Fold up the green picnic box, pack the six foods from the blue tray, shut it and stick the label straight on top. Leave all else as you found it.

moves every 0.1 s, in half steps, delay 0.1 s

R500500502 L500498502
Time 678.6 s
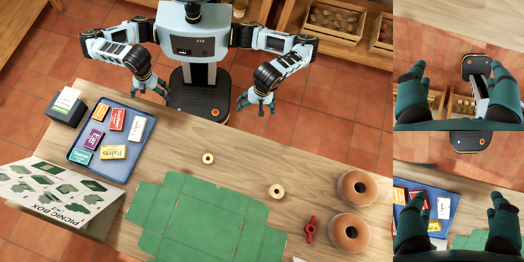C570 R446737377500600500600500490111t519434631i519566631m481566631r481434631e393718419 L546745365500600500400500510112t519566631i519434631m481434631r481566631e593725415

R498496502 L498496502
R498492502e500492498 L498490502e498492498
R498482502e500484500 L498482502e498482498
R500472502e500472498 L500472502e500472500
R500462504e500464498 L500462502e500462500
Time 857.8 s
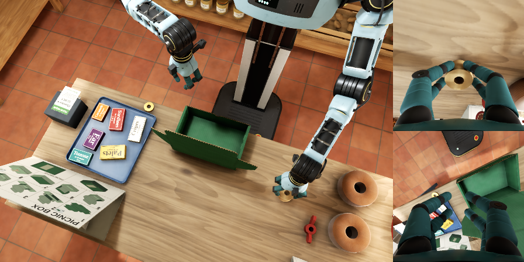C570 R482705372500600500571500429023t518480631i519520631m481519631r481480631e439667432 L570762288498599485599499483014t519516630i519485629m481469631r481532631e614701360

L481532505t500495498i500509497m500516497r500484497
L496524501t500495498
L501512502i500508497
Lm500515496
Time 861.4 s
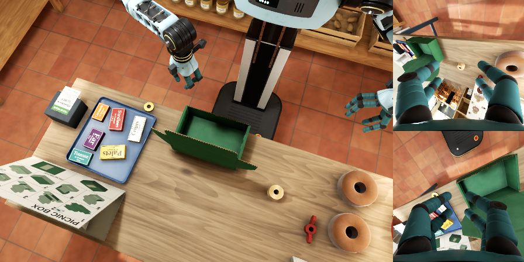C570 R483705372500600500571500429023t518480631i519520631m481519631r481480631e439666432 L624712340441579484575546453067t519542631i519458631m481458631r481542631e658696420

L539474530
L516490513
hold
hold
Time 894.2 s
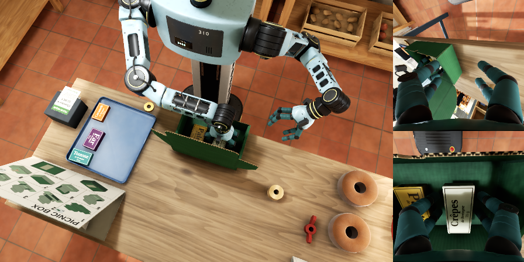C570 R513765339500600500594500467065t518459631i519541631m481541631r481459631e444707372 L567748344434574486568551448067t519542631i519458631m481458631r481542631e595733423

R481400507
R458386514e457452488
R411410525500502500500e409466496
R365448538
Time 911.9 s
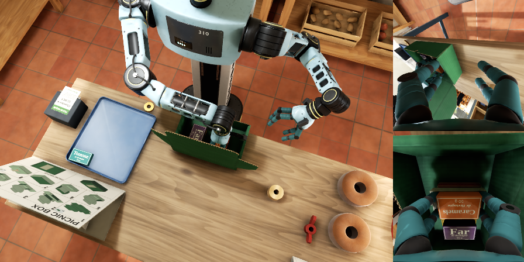C570 R512760335500600500467500406070t518458631i519544631m481544631r481458631e445703371 L567748344434574486568551448067t519542631i519458631m481458631r481542631e595733423

R499500503
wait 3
R497498503
hold
hold
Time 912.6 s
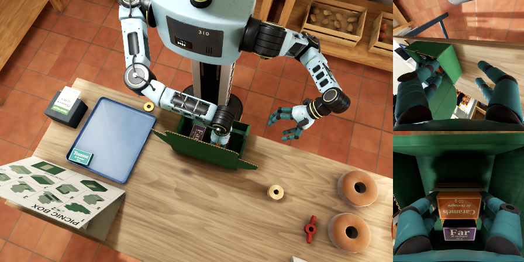C570 R512760335500600500467500406070t518458631i519544631m481544631r481458631e445703371 L567748344434574486568551448067t519542631i519458631m481458631r481542631e595733423

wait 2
Rt500505500i500492500m500492500r500508500
Rt500499500i500499500m500499500r500499500
Rt500498500i500502500m500502500r500498500
Rt500496500i500504500m500504500r500496500
Rt500491500i500509500m500509500r500491500
Rt500491500m500509500
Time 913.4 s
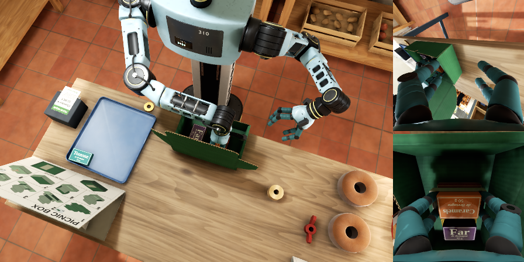C570 R512760336500600500467500406076t518455631i519547631m481547631r481455631e444703371 L567748344434574486568551448067t519542631i519458631m481458631r481542631e595733423

Rt500494500i500504500m500504500r500494500
Rt500499500r500498500
R499482503
R497452503
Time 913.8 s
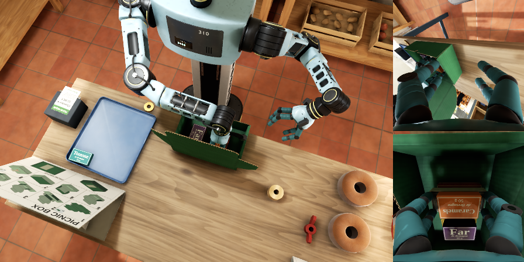C570 R512760336500600500467500406089t518447631i519553631m481553631r481448631e444703371 L567748344434574486568551448067t519542631i519458631m481458631r481542631e595733423

R476426511
R439416525
R395430544
R357456558e353494517
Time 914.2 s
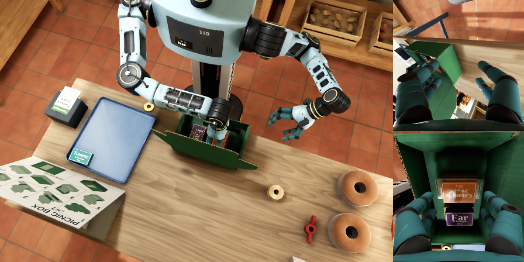C570 R507749337500600500467500406088t518448631i519553631m481552631r481448631e440700371 L567748344434574487568551448067t519542631i519458631m481458631r481542631e595733423

R333482567501498502500
R323496570
R322500573
R322502573
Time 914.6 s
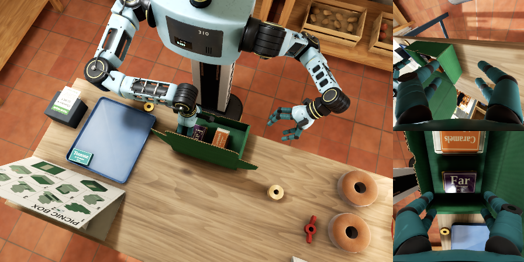C570 R481745347501600498468499405088t518448631i519553631m481552631r481448631e413700375 L567748344434574487568551448067t519542631i519458631m481458631r481542631e595733423

R320502574
R320502574e363490637
R319502559e382480647
R320504538
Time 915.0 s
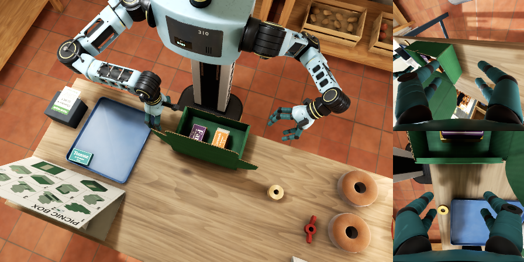C570 R451745359501600498468499405088t518448631i519553631m481552631r481448631e388701394 L567748344434574487568551448067t519542631i519458631m481458631r481542631e595733423

R324508502
R330510463503498501500
R340512432
R346512413
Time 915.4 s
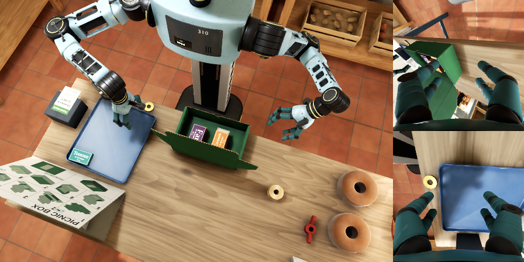C570 R423746358501600500469500405088t518448631i519553631m481552631r481448631e374698416 L567748344434574486568551448067t519542631i519458631m481458631r481542631e595733423

R349512405
R350512402
R351512404497498503500e515494456
R353512404e523492442
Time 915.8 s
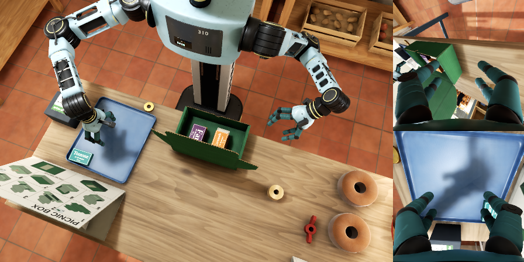C570 R398748342502600501469502405088t518448631i519553631m481552631r481448631e374698415 L567748344434574486568551448067t519542631i519458631m481458631r481542631e595733423

R364512412
R384510424
R416508446
R453502471498500505500
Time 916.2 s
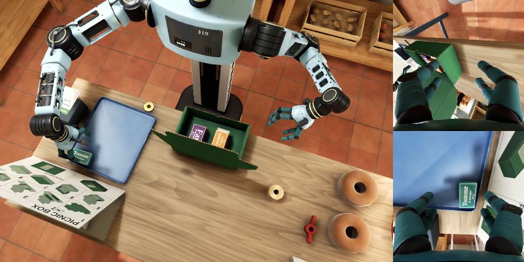C570 R377750327502600501470501405088t518448631i519553631m481552631r481448631e379697405 L567748344434574486569551448067t519542631i519458631m481458631r481542631e595733423

R479500489
hold
hold
hold
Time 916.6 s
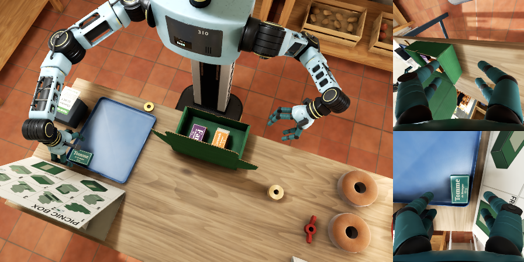C570 R372750325500600500470500405088t518448631i519553631m481552631r481448631e382697401 L567748344434574486568551448067t519542631i519458631m481458631r481542631e595733423

hold
hold
R501528502t500511500i500489500m500489500r500511500
R501556502t500504501i500495501m500495501r500505501
R501576502t500503500i500497500m500497500r500503500
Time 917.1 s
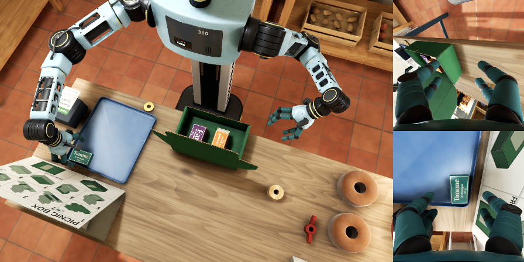C570 R372753325500600500470500405079t518453631i519548631m481548631r481452631e382697401 L567748344434574486568551448067t519542631i519458631m481458631r481542631e595733423

R501576502t500504500i500496500m500496500r500504500
R500566504t500503499i500497499m500497499r500503499
R501552508t500504500i500496500m500496500r500504500
R503534514t500501500i500499500m500499500r500501500
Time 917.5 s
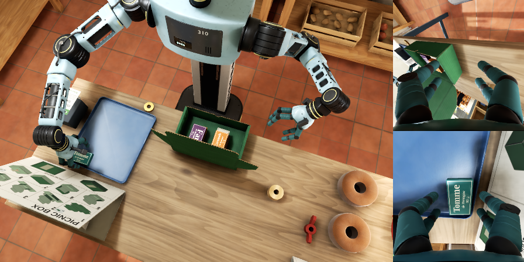C570 R372765325500600500470500405071t518457631i519544631m481544631r481456631e383702400 L567748344434574486568551448067t519542631i519458631m481458631r481542631e595733423

R506518521t500505500i500493500m500493500r500507500
R508508527t500501500i500498500m500498500r500502500
R509508531t500504500i500493500m500493500r500506500
R509514529t500499500i500497500m500499500r500499500
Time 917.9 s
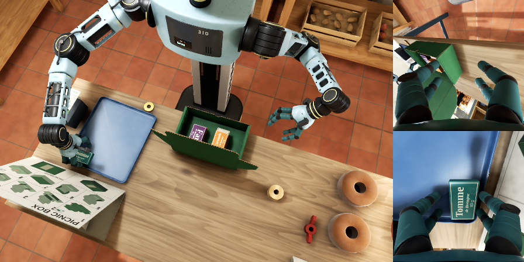C570 R373768327499600499470499405068t518460631i519544631m481543631r481460631e382704403 L567748344434574486568551448067t519542631i519458631m481458631r481542631e595733423

R508518527m500498500
R506518521i500495500
Ri500491501m500495501
Ri500488501m500492501
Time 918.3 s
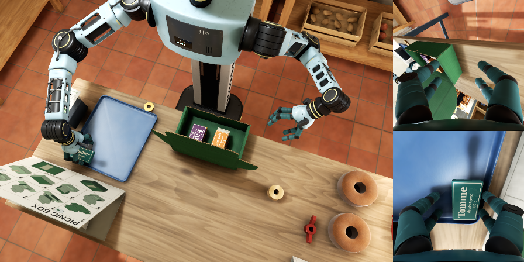C570 R374769330499600497470497405074t518459631i519550630m481547630r481460631e379704407 L567748344434574486568551448067t519542631i519458631m481458631r481542631e595733423

Ri500485501m500490501
R501514508507498497500i500483501m500489501
Ri500482501m500488501
Ri500480501m500487501
Ri500479501m500486501
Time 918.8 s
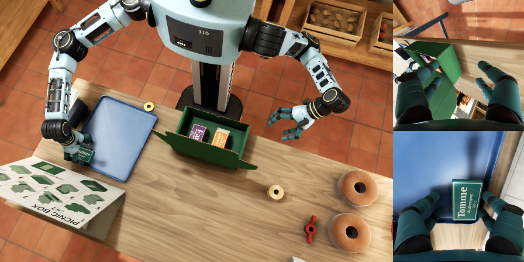C570 R374769330499600497470497405074t518459631i519549630m481546630r481459631e379704408 L567748344434574486568551448067t519542631i519458631m481458631r481542631e595733423

Ri500479500m500486501
Ri500479500
Ri500479500m500489501
Ri500480499
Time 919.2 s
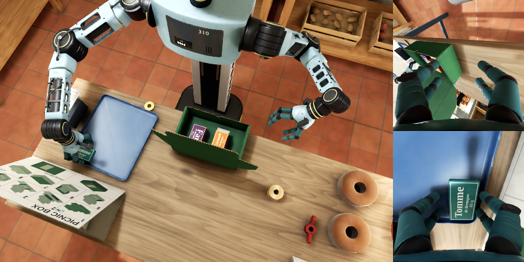C570 R374768330499600497470496405068t518459631i519544631m481541631r481459631e379704408 L567748344434574486568551448067t519542631i519458631m481458631r481542631e595733423

Ri500481499
Ri500481499
Rm500493500
R499516509m500494500
R498516505m500495500
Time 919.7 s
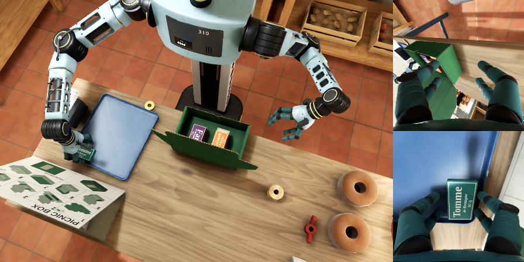C570 R374768330499600497470496405066t518459631i519541631m481538631r481459631e379704408 L567748344434574486568551448067t519542631i519458631m481458631r481542631e595733423

R496516500
R493516494m500498501
R493516492i500485499m500500501
R492516490i500488499m500503501
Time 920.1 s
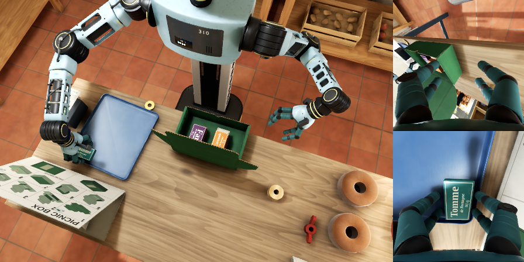C570 R374768329499600497470497405060t518459631i519536631m481533631r481459631e380704406 L567748344434574486568551448067t519542631i519458631m481458631r481542631e595733423

R489516489i500491499m500507501
R489516487i500494500m500510501
R489516489i500498501m500513502
Ri500503502m500507500
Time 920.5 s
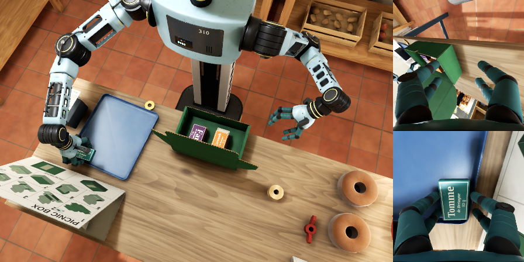C570 R373769326500600498471498404051t518459631i519527629m481537631r481459631e382705403 L567748344434574486568551448067t519542631i519458631m481458631r481542631e595733423

Ri500508503m500503500
Ri500513503m500500499
Ri500516503
Ri500519503r500502500
R494512500i500522503
R496502501504506500500i500525503r500502500e502490493
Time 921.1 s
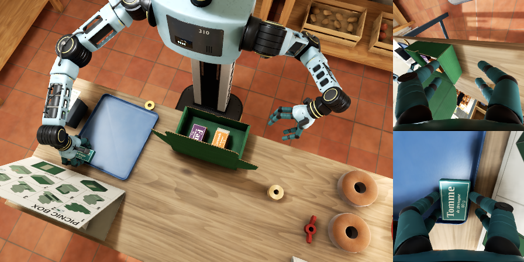C570 R373769326500600498471499404051t518459631i519526629m481541631r481458631e383705401 L567748344434574486568551448067t519542631i519458631m481458631r481542631e595733423

R501490502504510500500i500526502
R507480508503510501500i500506499r500502500
R511484519500508500500t500501500i500503499m500499500
R514492525t500505500i500493500m500493500r500507500
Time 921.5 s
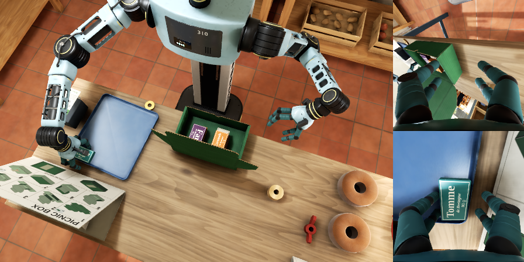C570 R372768326500600500467500406075t518459631i519550632m481541631r481458631e383703401 L566748343434574487568551448067t519542631i519458631m481458631r481542631e595733422

R509498524t500509499i500487500m500487499r500513499
R508500522t500499500i500493500m500502500r500498500
R508500521
R508500522
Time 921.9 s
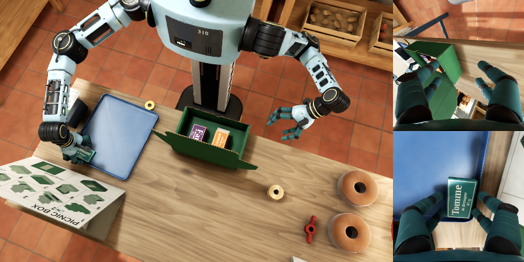C570 R374767329500600500465500406059t518465631i519540632m481534631r481466631e380703405 L567748344434574486568551448067t519542631i519458631m481458631r481542631e595733423

R508500522
R508500522t500499500
R508500521
R506500515
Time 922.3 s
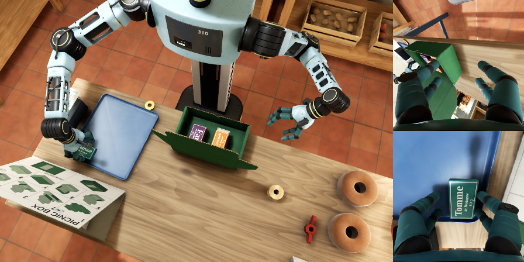C570 R375767333500600500465500406066t518459631i519541631m481541631r481459631e378703409 L567748344434574486568551448067t519542631i519458631m481458631r481542631e595733423

hold
hold
hold
R500504506
R501510508
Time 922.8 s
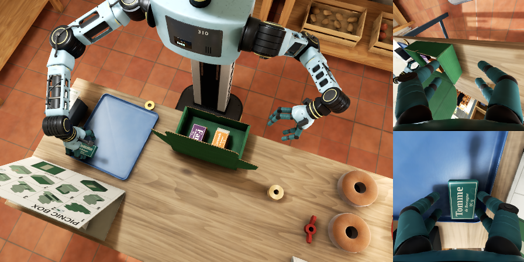C570 R376767334500600500465500406066t518459631i519541631m481541631r481459631e377703410 L567748344434574486568551448067t519542631i519458631m481458631r481542631e595733423

R500516506
R500516500
R499512498
hold
